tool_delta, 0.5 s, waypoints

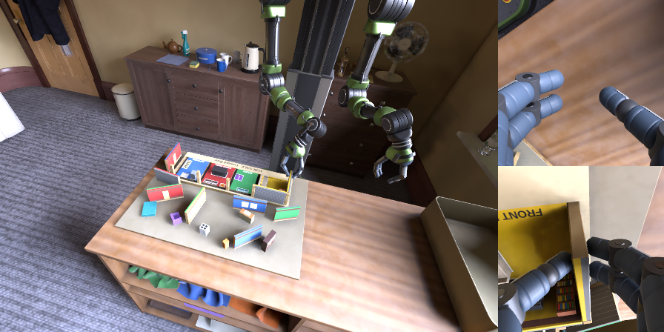R 255 732 758, -1 92 -38, 97 -8 -22, 10, tips 0 -14 146, 12 12 147, -12 13 147. L 605 620 660, 0 100 0, 64 0 -77, 30, tips 0 24 145, 12 -23 147, -12 -23 147. Base. Camera 825, 6 68 73, 100 -8 0

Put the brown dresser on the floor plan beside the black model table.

R500500500501499500510t500495500i500506500m500506500 L499501500500500501501t500500501i500500500m500500500 B500500500
